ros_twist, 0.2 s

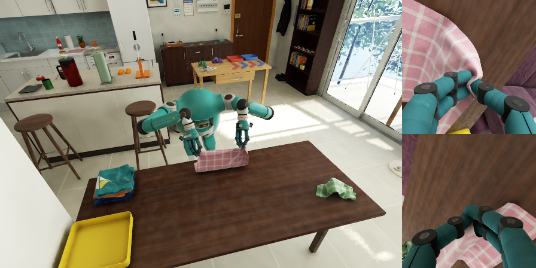R 601 -120 199, 48 16 -86, -70 -52 -49, 0, tips 0 -3 144, 12 2 146, -12 7 146. L 598 147 202, 48 -13 -87, 84 36 41, 0, tips 0 8 145, 12 -5 147, -12 -5 146. Base. Camera 1479 -254 959, -80 15 -58, 21 98 -5

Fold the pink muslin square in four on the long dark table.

right_twist: {linear: {x: 0.021, y: 0.000, z: 0.167}, angular: {x: 0.00, y: -0.12, z: 0.01}}
right_gripper: {position: 0.000}
right_thumb: {thumb_x: 0.000, thumb_y: 0.000, thumb_z: 0.000}
right_index: {index_x: 0.000, index_y: 0.000, index_z: 0.000}
right_middle: {middle_x: 0.000, middle_y: 0.000, middle_z: 0.000}
left_twist: {linear: {x: 0.021, y: -0.001, z: 0.166}, angular: {x: 0.00, y: -0.12, z: 0.00}}
left_gripper: {position: 0.000}
left_thumb: {thumb_x: 0.000, thumb_y: 0.000, thumb_z: 0.000}
left_index: {index_x: 0.000, index_y: 0.000, index_z: 0.000}
left_middle: {middle_x: 0.000, middle_y: 0.000, middle_z: 0.000}
cmd_vel: {linear: {x: 0.000, y: 0.000}, angular: {z: 0.00}}
